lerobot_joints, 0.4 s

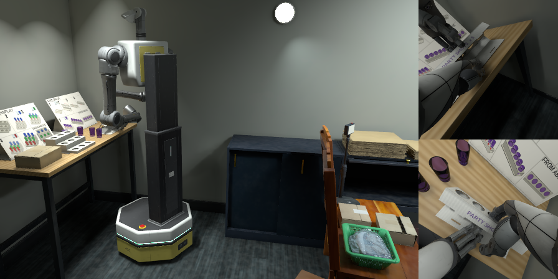R joints 26 19 -47 100 28 -95 29, 504 -89 79, -44 -23 -87, 78 39 -50, 56, tips 13 16 134, 26 91 135, 7 85 135, -11 44 71. L joints 5 4 -70 87 -30 -69 77, 389 -91 -17, 2 -6 -100, -100 6 -2, 41, tips 30 -105 101, 29 -155 105, 4 -169 105, -19 -158 104. Torso joints 880. Base. Camera -1585 1520 665, 56 -78 -28, -81 -59 1
{"right_j1.pos": 25.8, "right_j2.pos": 18.9, "right_j3.pos": -46.6, "right_j4.pos": 100.2, "right_j5.pos": 28.3, "right_j6.pos": -95.5, "right_j7.pos": 29.1, "right_grip.pos": 54, "right_thumb_x.pos": 12.9, "right_thumb_y.pos": 15.8, "right_thumb_z.pos": 133.9, "right_index_x.pos": 25.6, "right_index_y.pos": 91.4, "right_index_z.pos": 135.4, "right_middle_x.pos": 7.1, "right_middle_y.pos": 85.4, "right_middle_z.pos": 135.0, "right_ring_x.pos": -10.7, "right_ring_y.pos": 43.7, "right_ring_z.pos": 71.1, "left_j1.pos": 4.8, "left_j2.pos": 3.9, "left_j3.pos": -69.6, "left_j4.pos": 87.0, "left_j5.pos": -30.5, "left_j6.pos": -69.3, "left_j7.pos": 76.7, "left_grip.pos": 40, "left_thumb_x.pos": 30.5, "left_thumb_y.pos": -104.8, "left_thumb_z.pos": 100.8, "left_index_x.pos": 28.7, "left_index_y.pos": -154.6, "left_index_z.pos": 104.8, "left_middle_x.pos": 4.3, "left_middle_y.pos": -169.3, "left_middle_z.pos": 105.1, "left_ring_x.pos": -19.3, "left_ring_y.pos": -158.1, "left_ring_z.pos": 103.5, "t1.pos": 880.0, "forward.pos": 0.0, "left.pos": 0.0, "turn_left.pos": 0.0}

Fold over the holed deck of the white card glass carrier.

{"right_j1.pos": 20.9, "right_j2.pos": 21.5, "right_j3.pos": -46.8, "right_j4.pos": 106.6, "right_j5.pos": 26.6, "right_j6.pos": -95.4, "right_j7.pos": 29.6, "right_grip.pos": 38, "right_thumb_x.pos": 12.8, "right_thumb_y.pos": 16.3, "right_thumb_z.pos": 134.0, "right_index_x.pos": 25.6, "right_index_y.pos": 78.0, "right_index_z.pos": 134.2, "right_middle_x.pos": 7.1, "right_middle_y.pos": 85.4, "right_middle_z.pos": 135.0, "right_ring_x.pos": -10.7, "right_ring_y.pos": 43.8, "right_ring_z.pos": 71.1, "left_j1.pos": 5.5, "left_j2.pos": 3.6, "left_j3.pos": -68.2, "left_j4.pos": 86.9, "left_j5.pos": -25.1, "left_j6.pos": -69.9, "left_j7.pos": 74.0, "left_grip.pos": 26, "left_thumb_x.pos": 30.1, "left_thumb_y.pos": -104.2, "left_thumb_z.pos": 101.5, "left_index_x.pos": 28.6, "left_index_y.pos": -153.7, "left_index_z.pos": 106.0, "left_middle_x.pos": 5.3, "left_middle_y.pos": -156.8, "left_middle_z.pos": 118.5, "left_ring_x.pos": -20.5, "left_ring_y.pos": -161.5, "left_ring_z.pos": 95.9, "t1.pos": 879.6, "forward.pos": -0.1, "left.pos": 0.0, "turn_left.pos": 0.0}
